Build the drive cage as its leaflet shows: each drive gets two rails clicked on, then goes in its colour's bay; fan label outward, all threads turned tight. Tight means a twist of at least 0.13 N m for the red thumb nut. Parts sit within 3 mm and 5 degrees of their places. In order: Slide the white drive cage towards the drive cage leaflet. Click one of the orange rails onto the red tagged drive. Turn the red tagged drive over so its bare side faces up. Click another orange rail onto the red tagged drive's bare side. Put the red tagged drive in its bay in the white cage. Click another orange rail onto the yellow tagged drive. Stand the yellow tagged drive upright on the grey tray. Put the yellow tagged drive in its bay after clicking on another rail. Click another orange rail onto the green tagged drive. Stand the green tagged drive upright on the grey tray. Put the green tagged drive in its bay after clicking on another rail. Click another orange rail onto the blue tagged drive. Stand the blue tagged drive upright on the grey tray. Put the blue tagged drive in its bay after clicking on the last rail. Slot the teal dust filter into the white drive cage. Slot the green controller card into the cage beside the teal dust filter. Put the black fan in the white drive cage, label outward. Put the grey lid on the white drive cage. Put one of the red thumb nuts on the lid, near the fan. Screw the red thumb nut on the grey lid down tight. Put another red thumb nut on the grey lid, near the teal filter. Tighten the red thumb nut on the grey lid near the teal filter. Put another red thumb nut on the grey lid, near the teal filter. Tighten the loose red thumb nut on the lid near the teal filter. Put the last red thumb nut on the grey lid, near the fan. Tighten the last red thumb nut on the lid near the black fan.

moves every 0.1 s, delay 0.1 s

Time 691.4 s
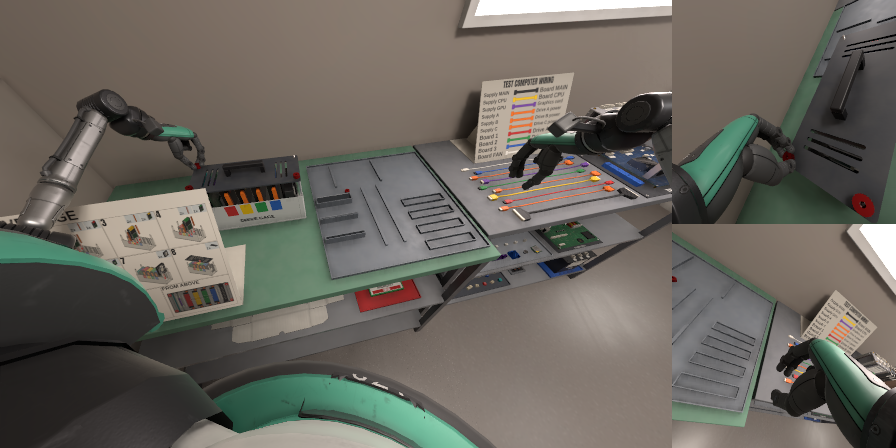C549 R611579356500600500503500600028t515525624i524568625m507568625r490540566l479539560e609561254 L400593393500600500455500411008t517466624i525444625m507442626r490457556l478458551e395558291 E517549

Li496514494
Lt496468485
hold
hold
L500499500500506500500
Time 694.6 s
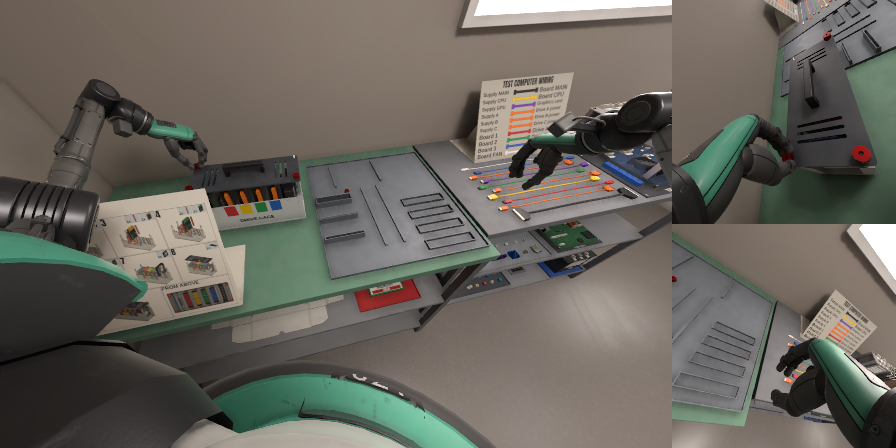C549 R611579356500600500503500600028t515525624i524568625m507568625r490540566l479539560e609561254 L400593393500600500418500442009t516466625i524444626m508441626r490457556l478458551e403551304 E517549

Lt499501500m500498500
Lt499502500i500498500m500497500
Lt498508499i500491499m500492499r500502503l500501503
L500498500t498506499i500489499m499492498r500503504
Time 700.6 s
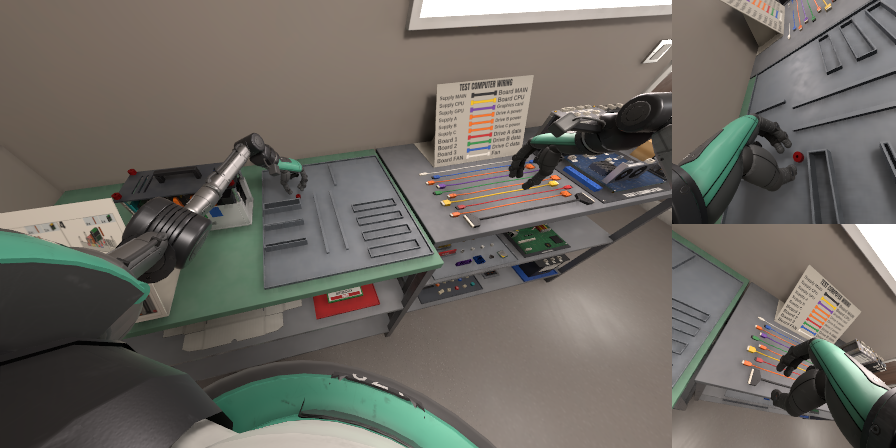C549 R611579356500600500503500600028t515525624i524568625m507568625r490540566l479539560e609561254 L468627403499600500417500445026t515473624i524433625m506433625r490460566l478460559e433569310 E517549

L502513498
L500508500
hold
hold
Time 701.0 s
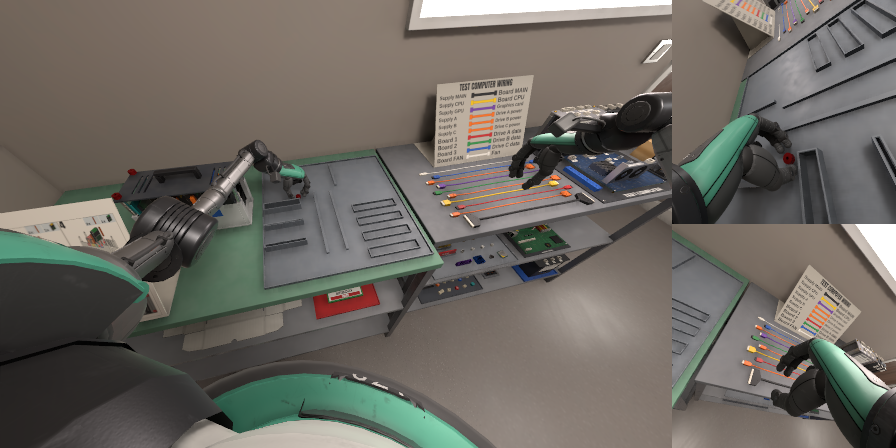C549 R611579356500600500503500600028t515525624i524568625m507568625r490540566l479539560e609561254 L469632402500600500415500448026t515473624i524433625m506433625r490460566l478460559e435569311 E517549

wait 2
L500501500
L500503500
L500504500
L500504500
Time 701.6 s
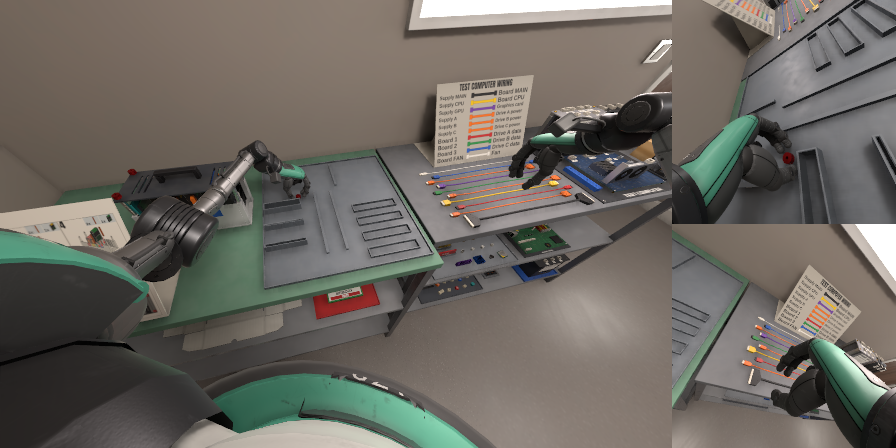C549 R611579356500600500503500600028t515525624i524568625m507568625r490540566l479539560e609561254 L469632402499600500415500448026t515473624i524433625m506433625r490460566l478460559e436568311 E517549

L500504500
L500503500
L500500500
hold
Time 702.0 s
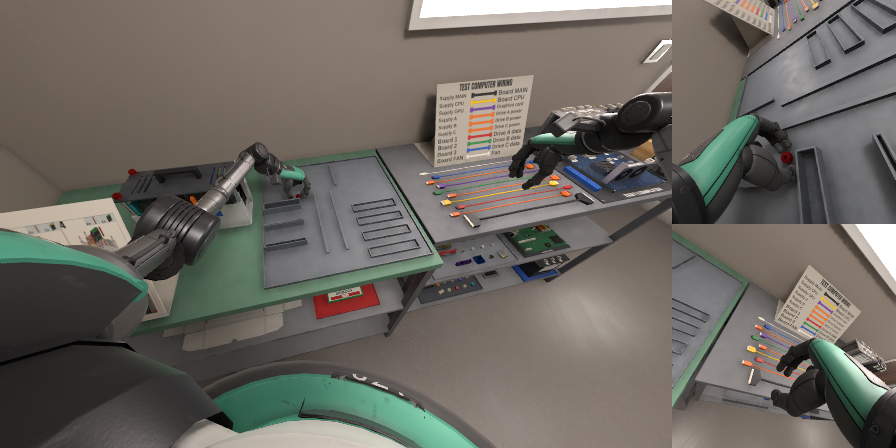C549 R611579356500600500503500600028t515525624i524568625m507568625r490540566l479539560e609561254 L469633402500600500415500448026t515473624i524433625m506433625r490460566l478460559e436568311 E517549

L500500500
hold
hold
hold
L500499499
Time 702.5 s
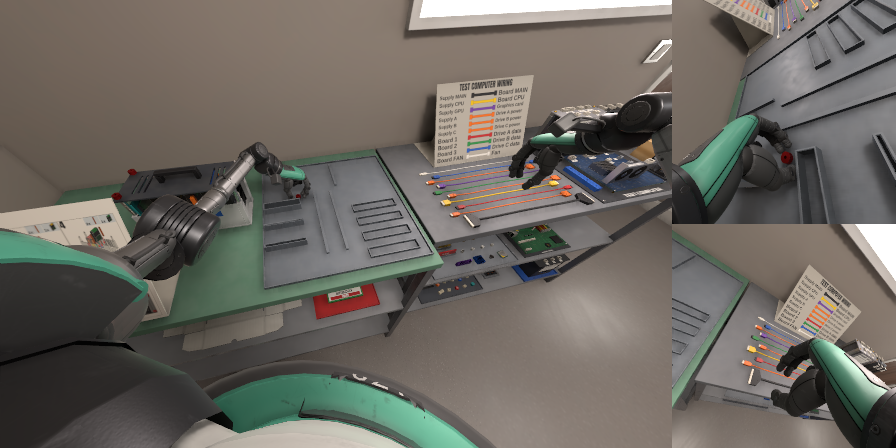C549 R611579356500600500503500600028t515525624i524568625m507568625r490540566l479539560e609561254 L469633402499600500415500448025t515473624i524433625m506433625r490460566l478460559e436568311 E517549

Lt500497500i500501500m500503500
L500499500500501500500t500495500i500504500m500505500
Lm500505500
Lt500496500i500504500m500505500
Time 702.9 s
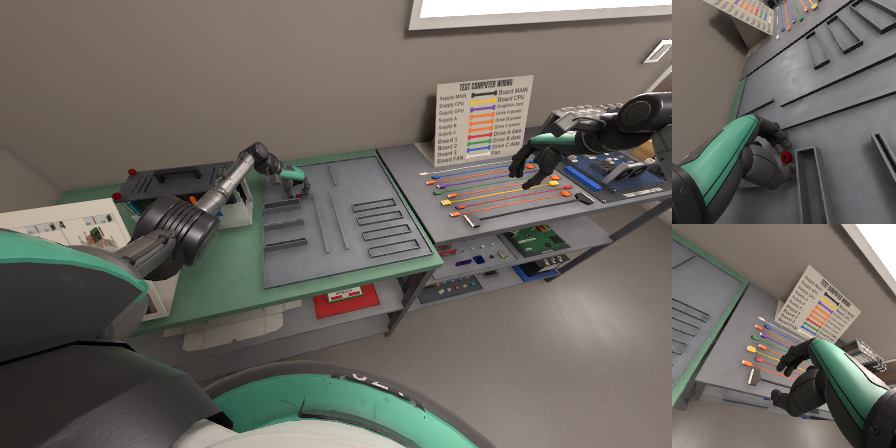C549 R611579356500600500503500600028t515525624i524568625m507568625r490540566l479539560e609561254 L469633402499600500414500448019t515470624i524435625m506437625r490460566l478460559e436568311 E517549

Lt500496500i500504500m500505500
Lt500496500m500506500
Lt500501500i500504501m500500499
Li500504500
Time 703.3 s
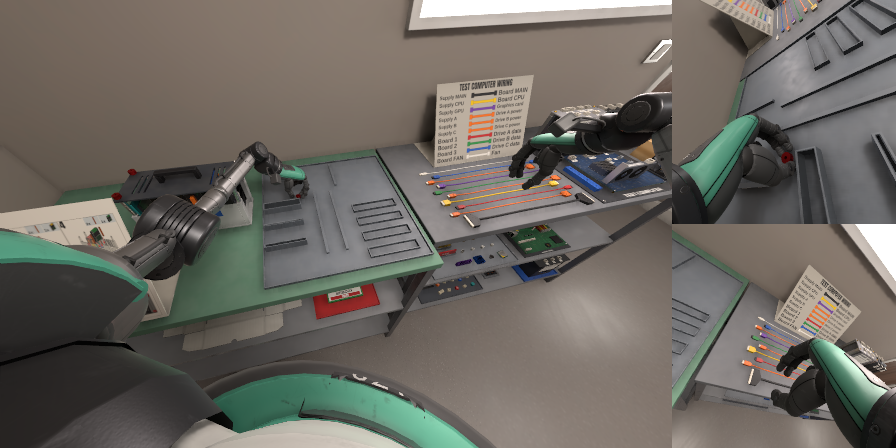C549 R611579356500600500503500600028t515525624i524568625m507568625r490540566l479539560e609561254 L469633402500600500414500449013t515468625i524439625m506440626r490460566l478460559e436568311 E517549

L500499500i500505500
L500495500i500506500
L500490500i500505500
L500488499i499506500
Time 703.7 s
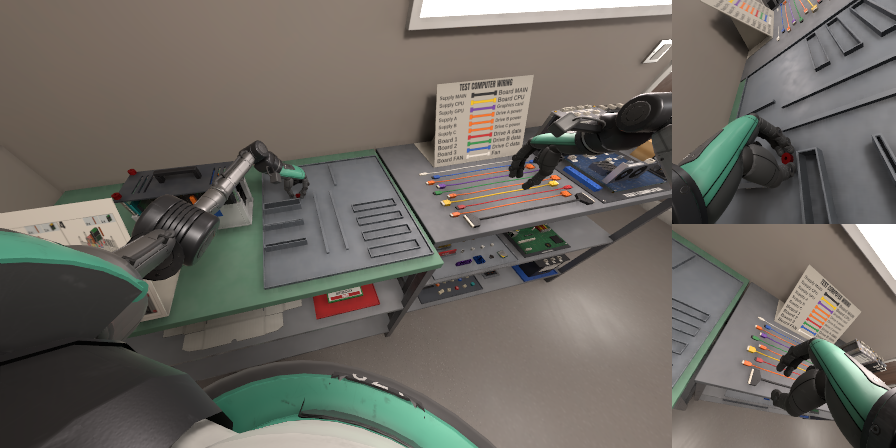C549 R611579356500600500503500600028t515525624i524568625m507568625r490540566l479539560e609561254 L469632402499600500414500449013t515470625i524444626m506439625r490460566l478460559e436568311 E517549

L500489499t500493499i499502499m500501500r500500499
L499493500t500492498i499501498m500502499r500500497l501500498
hold
Lt501492498i500502498m500505498r500500497l501500497
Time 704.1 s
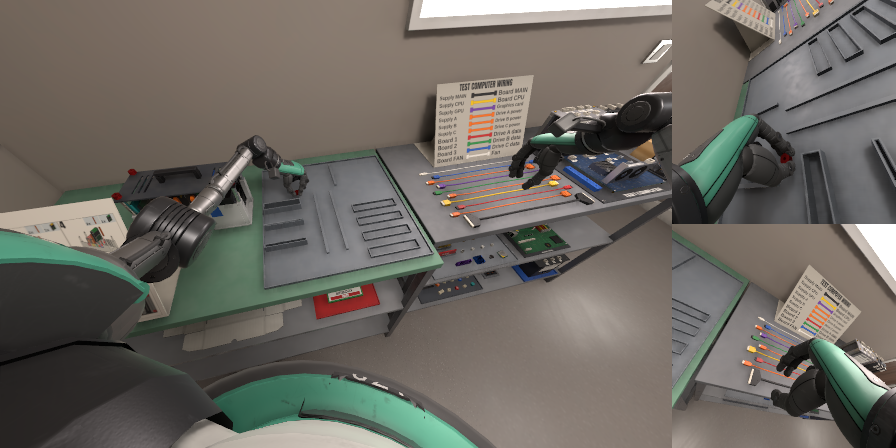C549 R611579356500600500503500600028t515525624i524568625m507568625r490540566l479539560e609561254 L469628402499600500414499448009t515467625i523448626m506439625r490460565l478461559e434569310 E517549

Li500503499m500506498r500500497
Lt501492498i499504499m500507498l500500498
L500503499t500492498r500500497l500500498
L500507500t500491498l500499498
